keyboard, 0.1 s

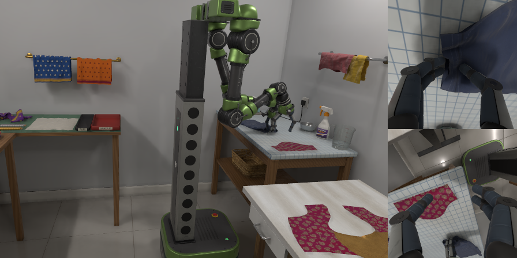R 543 475 1648, -5 100 -1, -100 -5 2, 75, tips 0 -47 145, 12 45 146, -12 45 147. L 589 608 2068, 0 100 2, -28 -2 96, 28, tips 0 23 145, 12 -22 147, -12 -23 147. Base. Camera 1478, 2 30 96, 100 -6 0

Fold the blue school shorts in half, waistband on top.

L> r1 s1 z18 thumb 0 2 0 index 0 2 0
